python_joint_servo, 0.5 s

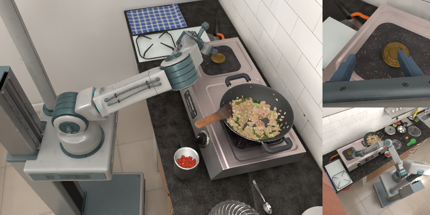R joints -2 65 63 97 -124 34 -100, 577 489 170, 51 57 -64, 75 -66 1, 78. Torso joints 589. Base. Camera 353 -588 1100, 0 61 -79, 100 -1 -1
arm.servo_j([-0.037, 1.142, 1.097, 1.690, -2.171, 0.600, -1.744])
arm.gripper.move(0.078)
torso.move(0.589)
base.move(0.000, 0.000, 0.000)

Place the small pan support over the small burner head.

arm.servo_j([-0.197, 1.188, 1.154, 1.828, -2.308, 0.825, -1.547])
arm.gripper.move(0.063)
